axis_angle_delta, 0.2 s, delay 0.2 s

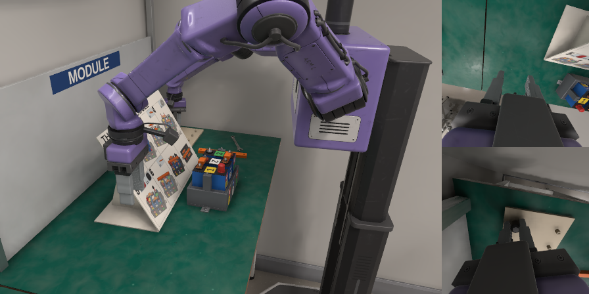R 596 -471 826, 0 0 -100, -96 -27 1, 19. L 467 337 1013, 0 0 -100, -3 -100 0, 46. Base. Camera 195 943 1435, 12 -89 -44, -99 -15 3

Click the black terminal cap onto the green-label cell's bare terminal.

right position: -1.6 2.9 2.5; rotation: -0.01 -0.02 1.00 3.1; gripper: 0.0
left position: 0.0 0.0 0.0
base: 0.0 0.0 0.0
